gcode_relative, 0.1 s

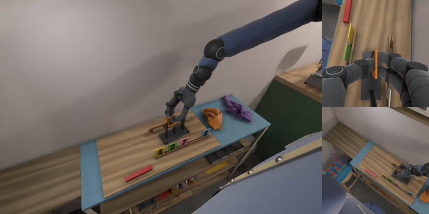R 571 -52 170, 3 50 -87, 100 6 7, 0, tips 0 -10 175, 15 10 177, -15 10 177. Camera 133 195 701, 68 -29 -68, -40 -91 -1

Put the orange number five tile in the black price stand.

G91 G1 X-0.1 Y-0.3 Z-9.7 A0.0 B0.0 C0.0 S0.5
